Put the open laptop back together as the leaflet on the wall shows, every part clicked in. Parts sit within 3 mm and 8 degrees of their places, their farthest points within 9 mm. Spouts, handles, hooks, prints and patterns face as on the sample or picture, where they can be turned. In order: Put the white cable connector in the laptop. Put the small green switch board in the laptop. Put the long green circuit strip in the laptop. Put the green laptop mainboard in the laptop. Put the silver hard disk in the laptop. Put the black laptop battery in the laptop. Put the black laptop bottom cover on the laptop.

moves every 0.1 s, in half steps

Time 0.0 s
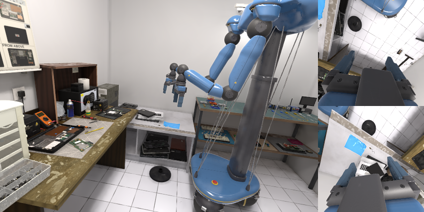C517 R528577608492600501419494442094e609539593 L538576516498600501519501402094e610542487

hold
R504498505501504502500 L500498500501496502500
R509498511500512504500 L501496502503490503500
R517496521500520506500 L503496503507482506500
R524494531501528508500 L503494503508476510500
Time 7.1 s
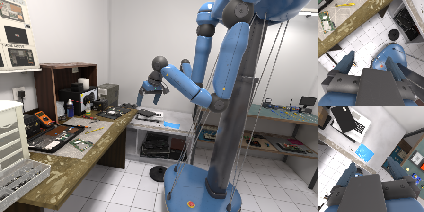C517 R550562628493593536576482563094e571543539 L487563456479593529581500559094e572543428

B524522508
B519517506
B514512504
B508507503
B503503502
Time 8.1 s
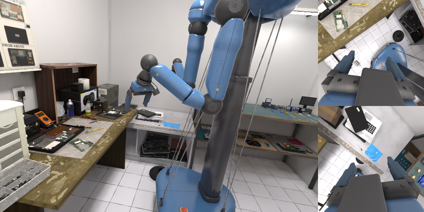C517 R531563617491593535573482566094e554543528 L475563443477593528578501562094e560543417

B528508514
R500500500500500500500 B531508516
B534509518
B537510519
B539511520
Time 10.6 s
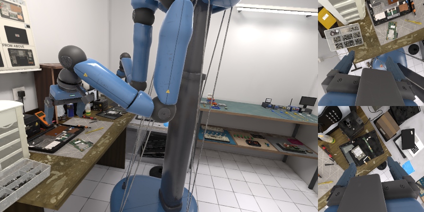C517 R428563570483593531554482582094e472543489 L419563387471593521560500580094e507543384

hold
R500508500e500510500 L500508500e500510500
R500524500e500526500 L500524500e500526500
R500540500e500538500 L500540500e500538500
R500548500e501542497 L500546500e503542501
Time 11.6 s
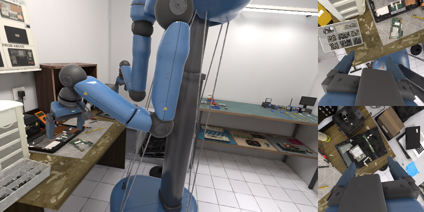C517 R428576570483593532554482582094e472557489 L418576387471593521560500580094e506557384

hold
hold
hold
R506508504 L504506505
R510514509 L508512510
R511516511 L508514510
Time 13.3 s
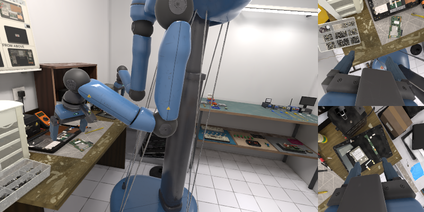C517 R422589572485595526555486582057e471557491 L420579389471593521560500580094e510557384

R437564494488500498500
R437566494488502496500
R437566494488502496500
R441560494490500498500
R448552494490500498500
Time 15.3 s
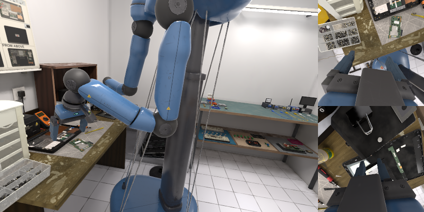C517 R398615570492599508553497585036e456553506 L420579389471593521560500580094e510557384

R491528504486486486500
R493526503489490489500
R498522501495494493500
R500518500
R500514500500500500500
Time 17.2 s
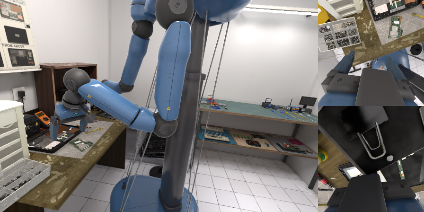C517 R397622571500600500545500589000e450550512 L420579389471593521560500580094e510557384

hold
hold
R501506497500498500500
R500510494500494500500
R496510486497484499500
R496510480497476499500
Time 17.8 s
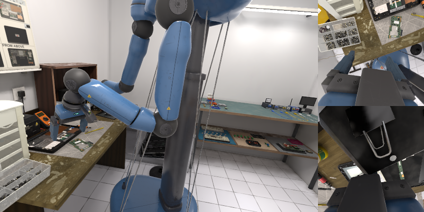C517 R396622570500600500540500591000e450550512 L420579389471593521560500580094e510557384

R494510474499470498500
R494510470499468498500
R496512469497466499500
R496512469497466499500
R493510468497466499500
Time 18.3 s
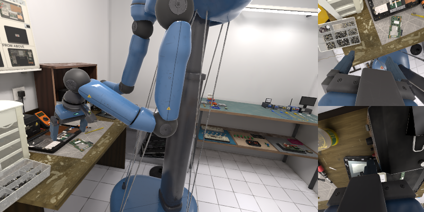C517 R395622564500600501512499599000e451551508 L420579389471593521560500580094e510557384

R494512470497466499500
R495512472497466499500
R495510472497470499500
R497510477497478499500
R498512486499482498500
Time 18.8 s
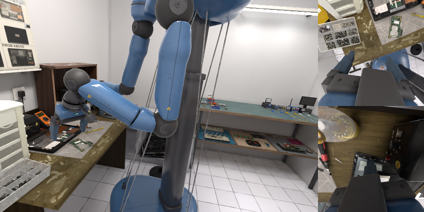C517 R393622558499600500485500599000e452553505 L420579389471593521560500580094e510557384

R500510489499476498500
R501510493497468499500
R502510495497452499500
R503510497499438498500
R503510497499432498500
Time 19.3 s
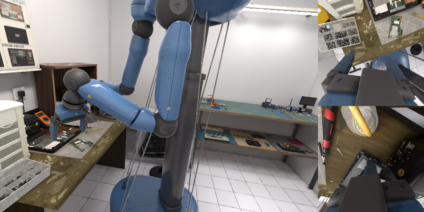C517 R392622557499600500450499587000e452553505 L420579389471593521560500580094e510557384

R503510497499430498500
R503510497499428498500
R503510497499428498500
R503510497499430498500
R503510497499436498500
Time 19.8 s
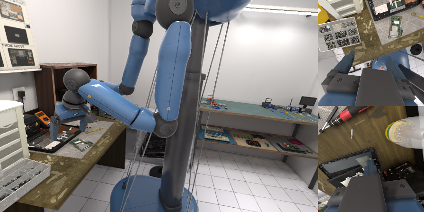C517 R392622557499600500408499539000e452553505 L420579389471593521560500580094e510557384

R503510497499452498500
R503510497499466498500
R503510497499482498500
R503508497
R503492497
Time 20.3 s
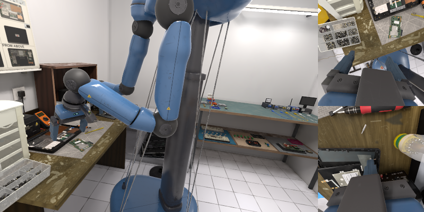C517 R392622557500600500401500513000e452553505 L420579389471593521560500580094e510557384

R503478497
R500478500500512500500
R500490500500530500500
R500498500500548500500
R500500500500560500500
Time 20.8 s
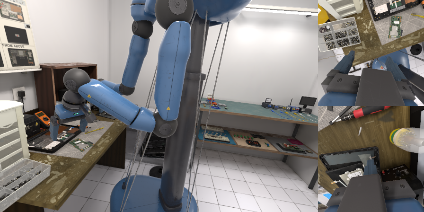C517 R393618556500600500406500534000e453553504 L420579389471593521560500580094e510557384

R500500500500566500500
R500500500500570500500
R500500500500570500500
R500500500500570500500
R500500500500568500500
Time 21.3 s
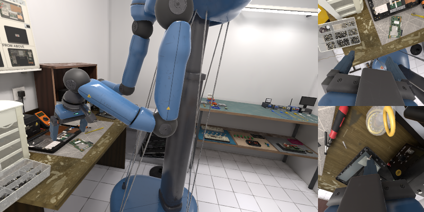C517 R393619556500600500446500584000e453553504 L420579389471593521560500580094e510557384

R500500500500562500500
R500500500500546500500
R500498500500532500536
R502496499501524502500
R504494498502520504500
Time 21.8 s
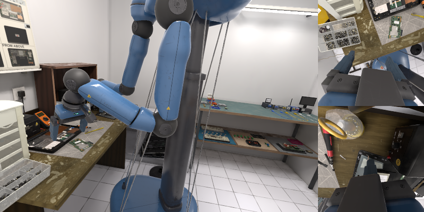C517 R393618556499600500484500599000e453553504 L420579389471593521560500580094e510557384

R507492495502522506500
R508488494504528509500
R508486494506532508500
R508486494506534508500
R508488494504534509500
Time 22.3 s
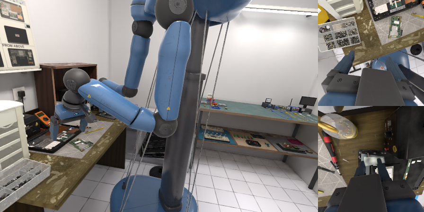C517 R395615555493600505511496599036e459555499 L420579389471593521560500580094e510557384

R508490494504530509500
R505490496505522507500
R503494497502516506500
hold
R500500500500502500500
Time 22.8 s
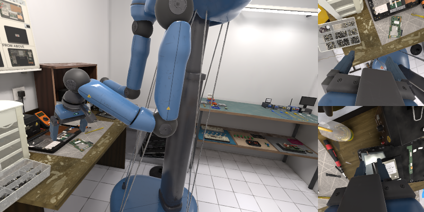C517 R396613554488599509530495595036e463556495 L420579389471593521560500580094e510557384

hold
hold
hold
R502498499
hold
hold
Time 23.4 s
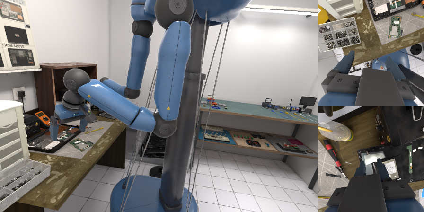C517 R396613554488599510530494595036e463556495 L420579389471593521560500580094e510557384

hold
R496506500498494496492
R492514501495488493500
R487520501494482490500
R485526500493478488500
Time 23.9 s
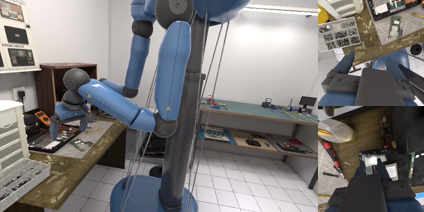C517 R394617554494600505520496598029e459555498 L420579389471593521560500580094e510557384

R485526500493478488500
R489522500494482490500
R494518500495488493500
R496516502
R500510500
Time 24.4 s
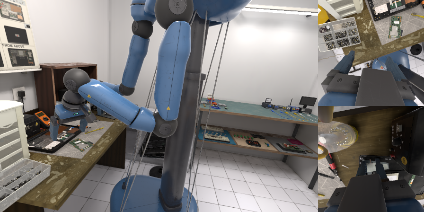C517 R392622554500600500508500600028e453553503 L420579389471593521560500580094e510557384

R500504500500500500500
R500502500500500500472
hold
hold
hold
hold
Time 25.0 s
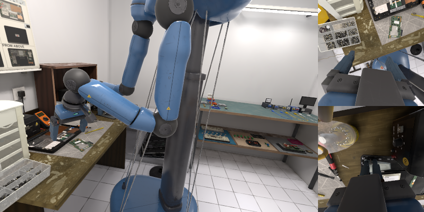C517 R392622554500600500508500600013e453553503 L420579389471593521560500580094e510557384

hold
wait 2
R498482494501500502500
R494464481504500505500
R486458452507500512500
R479462424510500520500
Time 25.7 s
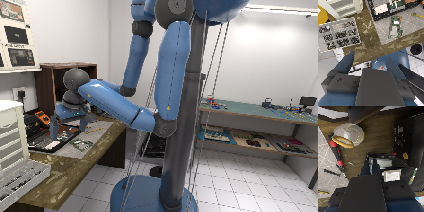C517 R390616549495600503508497600012e457555499 L420579389471593521560500580094e510557384

R475466409511500521500
R475470402507500523500 L500500500
R473476399503500523500
R473480399500500520500
R475482398497500514500
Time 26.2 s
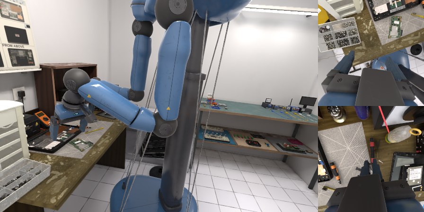C517 R383609523476597510509492599012e471557487 L420579389471593521560500580094e510557384

R476486395493500509500
R475488393492498506500
R477490393490498502500
R477492393488500503500
R478496394488500503500
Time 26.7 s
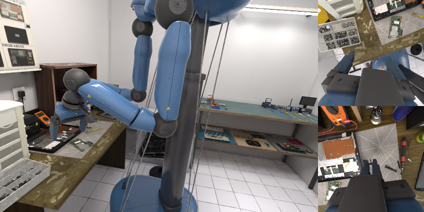C517 R377605494471596503509500600012e473557486 L420579389471593521560500580094e510557384

R477498393489498500500
R477500393489498500500
R477502393490498498500
R477506393491500495500
R478508394492500492500
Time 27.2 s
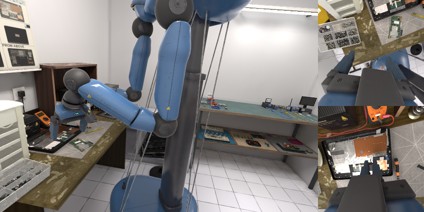C517 R371606464472596495509508599012e465557484 L420579389471593521560500580094e510557384

R480510396495500489500
R483514397499500481500
R484518398503500475500
R484520405506500474500
R488520414508500477500
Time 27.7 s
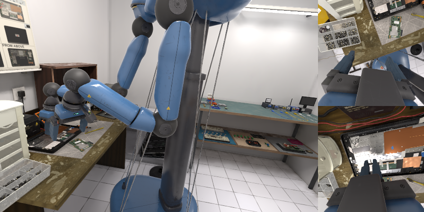C517 R366610436490599496510505599012e445551473 L420579389471593521560500580094e510557384

R493516436508500482500
R494510459504500488500
R496504480501500493500
R500500494
hold
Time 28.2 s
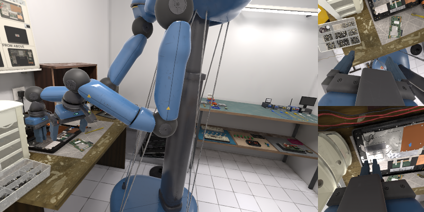C517 R365613426500600500511500599012e434545464 L420579389471593521560500580094e510557384

hold
hold
hold
hold
R492516501
R485530500499500503500
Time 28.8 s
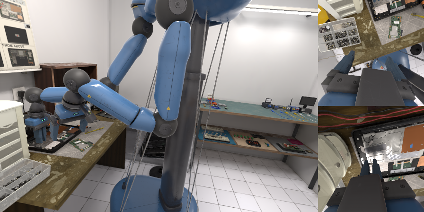C517 R364615426500600500511500599012e433545464 L420579389471593521560500580094e510557384

R487530499
R494526500
R501526502500500500500
R503528501
R503532503
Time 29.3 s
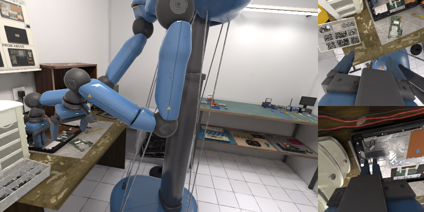C517 R362620426499600500511500599012e431543463 L421579389471593521560501580094e510557384

R504542505
R504544505
hold
hold
hold
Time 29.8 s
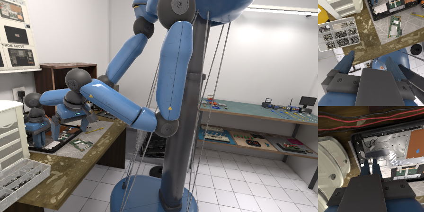C517 R362620426499600500511500599012e430542463 L421579390471593521560501580094e510557384

R503532503
R503522503500500500500
R501510502
R500502500500500500510
R500500500500500500505
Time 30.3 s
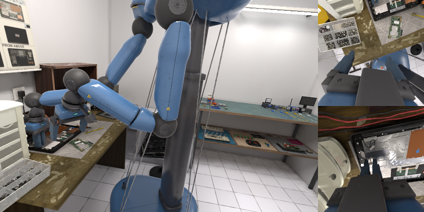C517 R362620426499600500511500599012e431544463 L420579389471593521560500580094e510557384

hold
hold
hold
hold
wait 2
R500482506
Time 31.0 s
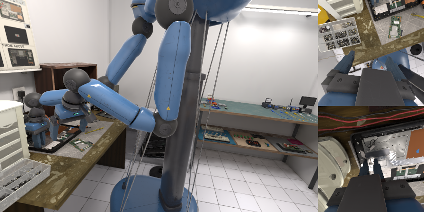C517 R362620426499600500511500599017e431543463 L420579389471593521560500580094e510557384

R503466518499500503519
R513464542499500507500
R526474567496498512500
R534478581494498518500
R536478591494498522500
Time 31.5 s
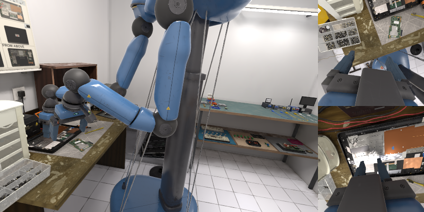C517 R368612442488599496509505599036e446552474 L420579389471593521560500580094e510557384

R534480597497498523500
R530482598498498522500
R525484602499500518500
R520486604502500514500
R516490606506498510500
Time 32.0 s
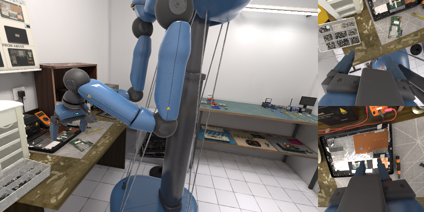C517 R375607469471596494506508599036e469557485 L420579389471593521560500580094e510557384

R516492606510498504500
R516492606511500500500
R517494608510500498500
R520496606512500497500
R525496607513500499500
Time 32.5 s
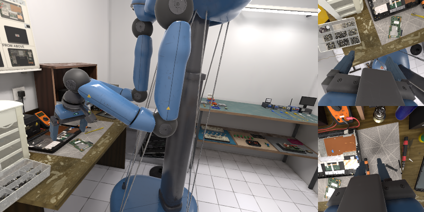C517 R380605498471596503505499600036e475557486 L420579389471593521560500580094e510557384

R530498604512500497500
R538500601511500495500
R545502598511500495500
R552504595511500495500
R559506590510500494500
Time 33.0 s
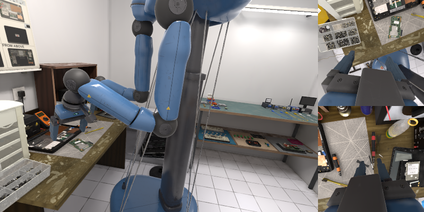C517 R392605525474596511505489599036e478557484 L420579389471593521560500580094e510557384

R568506585507500491500
R574508580505500487500
R580508577505500485500
R584510571505500485500
R586510566503500486500
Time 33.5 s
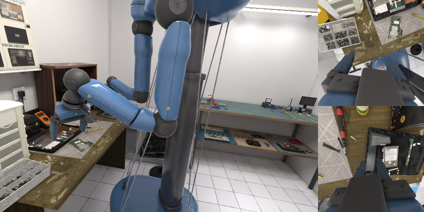C517 R413607546485598515503485599036e479557481 L420579389471593521560500580094e510557384

R589510563499500487500
R590512560498500490500
R587514553498500490500
R580514547499500492500
R563510537500500494500
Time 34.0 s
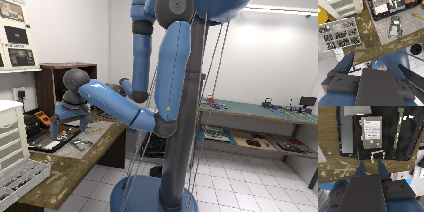C517 R436611560492599513501487599036e476557481 L420579389471593521560500580094e510557384

R542506524498500496500
R521504513498500496500
hold
R500500500
hold
hold
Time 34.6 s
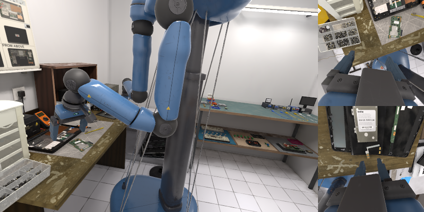C517 R440611562494599512501488599036e475557482 L420579389471593521560500580094e510557384

hold
R495510498495500498488
R488520498490500496500
R486526497486500493500
R485528495486500493500
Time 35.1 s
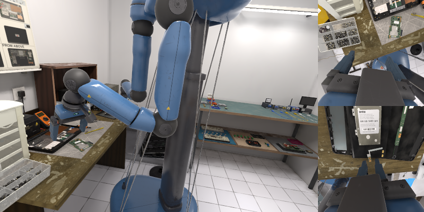C517 R438615562497600506501494600024e474557486 L420579389471593521560500580094e510557384

R488524496490500496500
R495520498495500498500
R497516499497500499500
R499514498
R500508500
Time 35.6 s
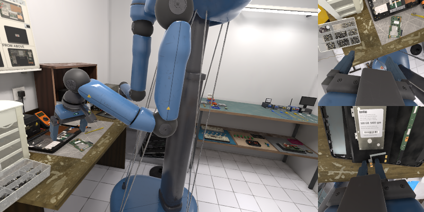C517 R436621561500600500501500600024e472557490 L420579389471593521560500580094e510557384

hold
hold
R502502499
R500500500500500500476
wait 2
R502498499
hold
